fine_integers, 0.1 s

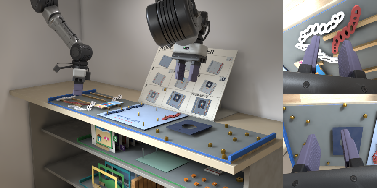R 106 -283 217, -26 -4 -97, -17 99 0, 36. L 97 314 75, -15 -1 -99, 57 81 -9, 33. Base. Camera -747 -977 415, 67 71 -22, 72 -69 0
10607,-28257,21710,2431,-28679,336,3613,9695,31393,7457,-9160,-28525,804,3296,0,0,0

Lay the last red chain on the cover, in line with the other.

10627,-28240,21695,2432,-28678,355,3613,7903,35874,7655,-9502,-28284,868,3296,1,-10,3
